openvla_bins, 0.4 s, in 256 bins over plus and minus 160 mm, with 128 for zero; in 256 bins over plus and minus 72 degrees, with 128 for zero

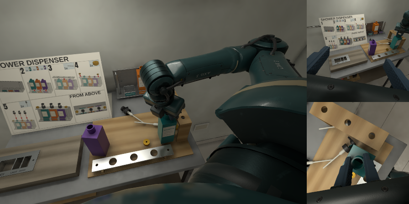R 50 43 496, 21 46 86, 81 40 -42, 23. L -402 174 5, 16 -42 90, 96 28 -4, 110. Base. Head -40 44. Camera 534, 0 -72 -69

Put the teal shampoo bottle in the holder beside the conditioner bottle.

103 83 109 128 128 128 0 128 128 128 128 128 128 255 128 128 128 128 128
